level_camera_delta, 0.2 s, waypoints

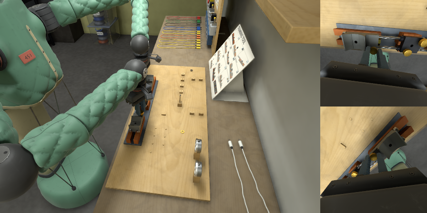R -104 619 659, 0 100 -1, -66 -1 -75, 20. L -104 619 891, 1 100 1, -29 1 -96, 21. Base. Camera 720, -2 67 74, 100 3 0

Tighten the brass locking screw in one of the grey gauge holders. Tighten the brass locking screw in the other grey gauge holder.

R500500503502558499490 L499501498500558501490 B500500500
